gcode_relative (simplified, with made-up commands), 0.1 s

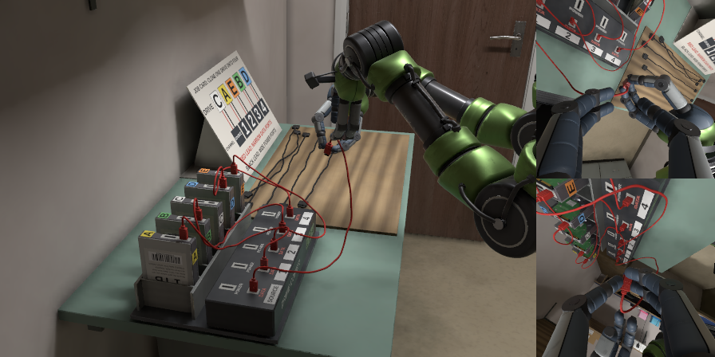R 494 -223 241, 23 72 -66, -83 -21 -52, 5, tips 0 -12 145, 12 8 146, -12 12 146. L 472 -194 297, 21 -32 -92, 35 -86 38, 32, tips 0 25 146, 12 -24 147, -12 -23 147. Base. Camera 314 878 690, 25 -87 -43, -96 -26 -2

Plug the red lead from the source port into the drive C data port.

T1 G91 G1 X0.0 Y0.0 Z0.0 A0.0 B0.0 C0.0 S0.0
T2 G91 G1 X2.6 Y-2.8 Z-10.3 A0.0 B0.0 C0.0 S31.9
